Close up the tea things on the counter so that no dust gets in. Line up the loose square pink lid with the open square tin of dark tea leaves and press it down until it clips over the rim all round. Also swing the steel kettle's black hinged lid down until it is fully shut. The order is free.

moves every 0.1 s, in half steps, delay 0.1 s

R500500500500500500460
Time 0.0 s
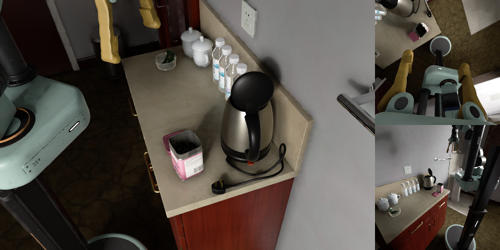C544 R471563363500600500453500412100e427531362

R510504503501496496460
R522512509498490490460
R538522518498484484500
R554528525500478477460
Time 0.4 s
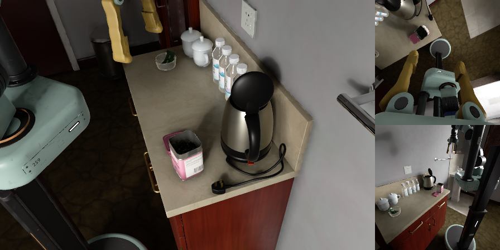C544 R474565364503600500456501410081e427530362

R563532528501474474460
R566532529499474473460
R566534529498474471477
R566532529500472470500
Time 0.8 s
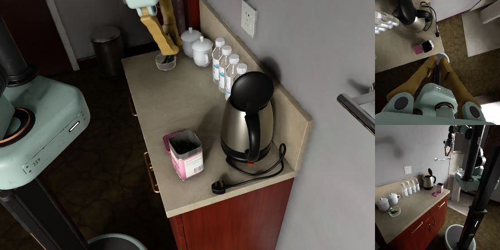C544 R488572371523597501476507403000e426530364

R563532528501472472500
R563532528501472472500
R566532529500472470500
R566532529500474470500
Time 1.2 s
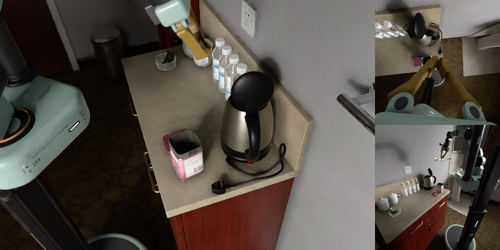C544 R500579376538592507495509401000e427530365

R564532530500474470500
R564532530498474471500
R564530530499472473500
R563530533501472472500
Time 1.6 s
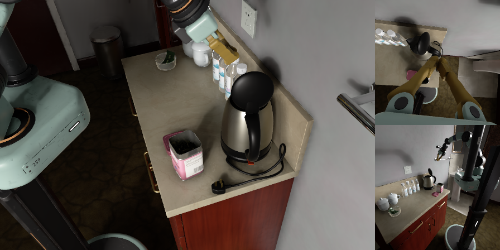C544 R514586383554583515516507402000e431534366

R557534528501474472500
R549538525501474472500
R537546521501482478500
R527558516500492489500
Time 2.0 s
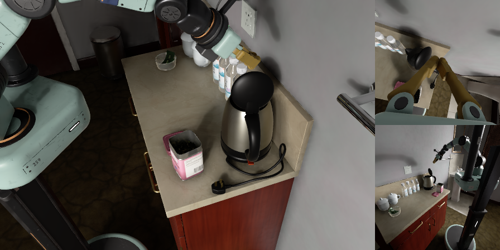C544 R526594389565572527536502407000e438540367

R516568514
R507572512
R501562508499500498500
R499544504
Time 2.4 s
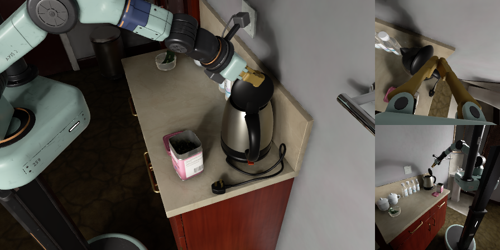C544 R530609393567568529540500408000e444547368

R498526501
hold
hold
hold
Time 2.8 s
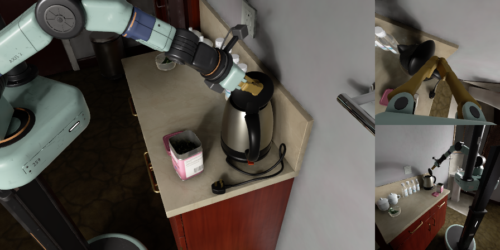C544 R530614393567568529540500408000e445550369

hold
R499502515
R501504532
R499506539
R500506540
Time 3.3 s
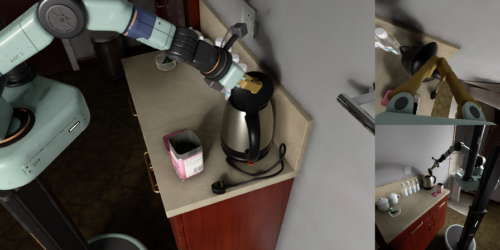C544 R529615396567568529540500408000e446551370

R499510545
R499514549
R499524551
R499532549
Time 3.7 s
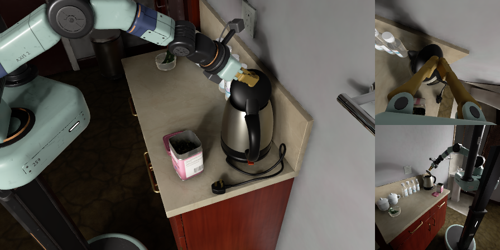C544 R529617404567568529540500408000e446554375

R499540545
R499544539
R500542530
R499536522
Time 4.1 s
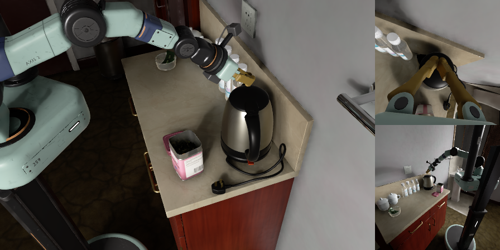C544 R529625415567568529540500408000e447562381

R498526513
R499520504
R500518500
R500522500
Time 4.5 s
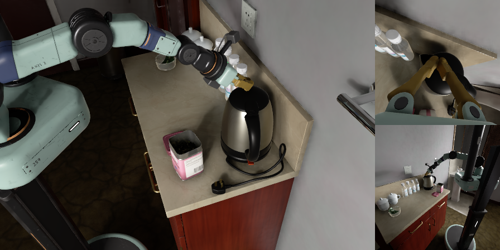C544 R529631418568568529540500408000e448568383

hold
R500518500499500504500
hold
hold
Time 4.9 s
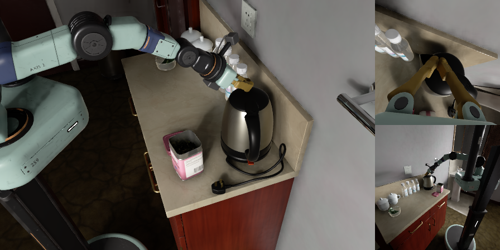C544 R529632418568567529540500408000e448569383

R497494497499500504540
R490468495499500503540
R481442494502502499540
R468434494503506501540
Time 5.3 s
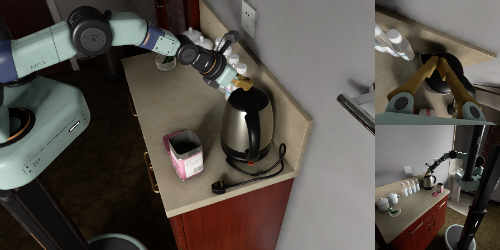C544 R529629418567568529540500408000e447565383

R459454493505514507540
R462480495503520509540
R463496497504524511540
R456500497507528514540
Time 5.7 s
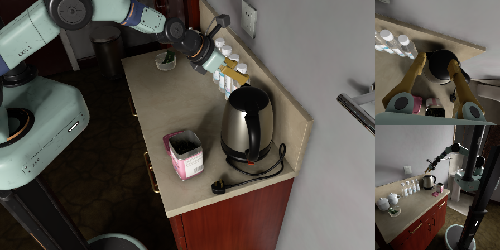C544 R522620417567569527534503406050e443553383

R445500496508532516500
R438500495509534518500
R438504493509534518500
R442510493509532518500
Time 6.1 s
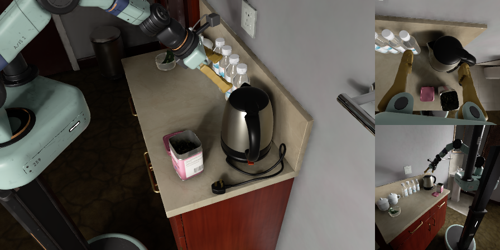C544 R512619416564575516513510401100e437546385

R447514496507532519500
R452518496507534521500
R452522496509534520500
R456528497509532518500
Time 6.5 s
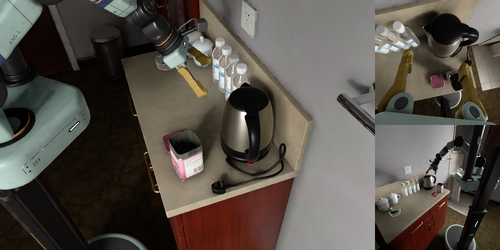C544 R499622415555583505484517403100e433543387

R461532497507532519500
R465536498507532519500
R469542496509532518500
R473546497509532518500
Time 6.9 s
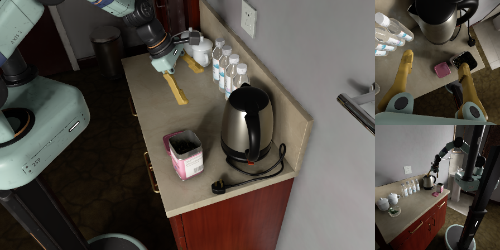C544 R491628415544590498458518411100e433545390

R476550498509532518500
R478552497509532518500
R478554497509530518500
R480554499508530516500
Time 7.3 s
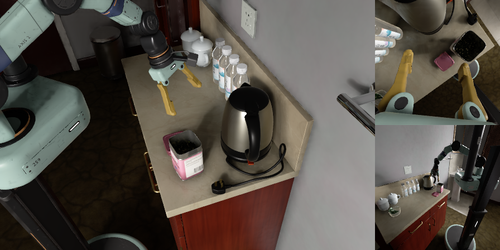C544 R486637414533594495439517423100e436552392

R480554499508532516500
R478554499509532518500
R478554499509532518500
R480554499508532516500
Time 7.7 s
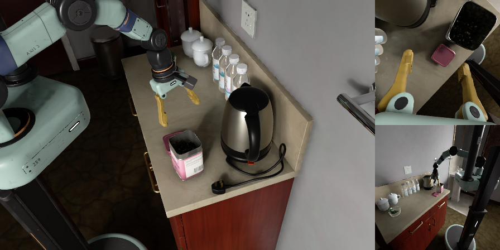C544 R481651414517598495418511443100e440560393

R481552500508530516500
R483546500507526514500
R487536500507522512500
R491524499505514507500
